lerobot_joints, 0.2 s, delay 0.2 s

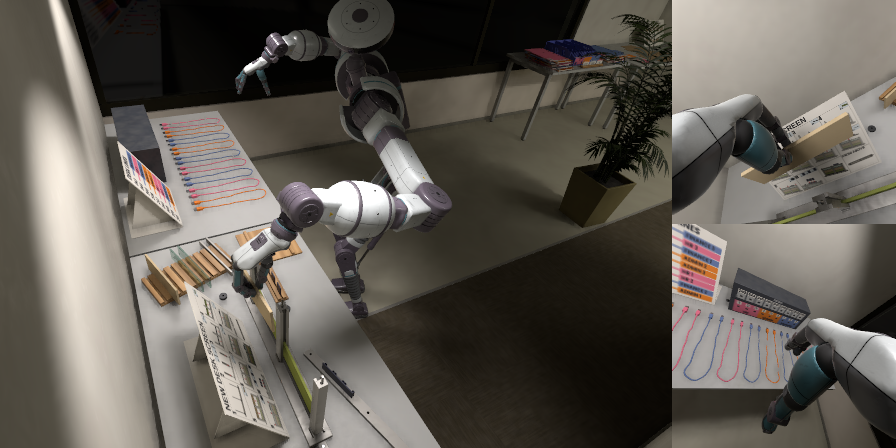R joints 21 86 9 132 -113 71 -136, 562 -406 351, 0 0 -100, 100 0 0, 119, tips 21 -14 152, 30 130 154, 6 130 155. L joints 145 112 -99 89 73 -73 4, 417 917 377, -1 3 -100, -88 -48 -1, 2, tips 22 -47 153, 30 -70 154, 6 -70 154. Torso joints 481. Base. Camera 309 1618 1150, -9 -77 -63, -100 5 8
{"right_j1.pos": 21.2, "right_j2.pos": 85.8, "right_j3.pos": 9.3, "right_j4.pos": 131.5, "right_j5.pos": -112.9, "right_j6.pos": 70.7, "right_j7.pos": -136.2, "right_grip.pos": 100, "right_thumb_x.pos": 21.3, "right_thumb_y.pos": -13.5, "right_thumb_z.pos": 151.9, "right_index_x.pos": 29.9, "right_index_y.pos": 129.6, "right_index_z.pos": 153.6, "right_middle_x.pos": 5.7, "right_middle_y.pos": 130.3, "right_middle_z.pos": 154.5, "left_j1.pos": 144.5, "left_j2.pos": 111.6, "left_j3.pos": -99.3, "left_j4.pos": 88.7, "left_j5.pos": 73.0, "left_j6.pos": -72.8, "left_j7.pos": 3.8, "left_grip.pos": 2, "left_thumb_x.pos": 21.6, "left_thumb_y.pos": -47.5, "left_thumb_z.pos": 152.9, "left_index_x.pos": 30.0, "left_index_y.pos": -69.9, "left_index_z.pos": 154.4, "left_middle_x.pos": 5.7, "left_middle_y.pos": -70.1, "left_middle_z.pos": 154.4, "t1.pos": 480.6, "forward.pos": 0.0, "left.pos": 0.0, "turn_left.pos": 0.0}

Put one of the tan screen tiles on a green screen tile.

{"right_j1.pos": 21.3, "right_j2.pos": 86.0, "right_j3.pos": 9.2, "right_j4.pos": 131.5, "right_j5.pos": -112.9, "right_j6.pos": 70.7, "right_j7.pos": -136.2, "right_grip.pos": 100, "right_thumb_x.pos": 21.3, "right_thumb_y.pos": -13.4, "right_thumb_z.pos": 152.0, "right_index_x.pos": 30.0, "right_index_y.pos": 129.5, "right_index_z.pos": 153.6, "right_middle_x.pos": 5.7, "right_middle_y.pos": 130.2, "right_middle_z.pos": 154.5, "left_j1.pos": 144.6, "left_j2.pos": 115.1, "left_j3.pos": -93.4, "left_j4.pos": 80.7, "left_j5.pos": 76.7, "left_j6.pos": -75.5, "left_j7.pos": -12.2, "left_grip.pos": 0, "left_thumb_x.pos": 22.7, "left_thumb_y.pos": -63.5, "left_thumb_z.pos": 146.9, "left_index_x.pos": 29.5, "left_index_y.pos": -59.5, "left_index_z.pos": 150.7, "left_middle_x.pos": 6.0, "left_middle_y.pos": -65.3, "left_middle_z.pos": 152.5, "t1.pos": 480.9, "forward.pos": 0.0, "left.pos": 0.1, "turn_left.pos": 0.0}
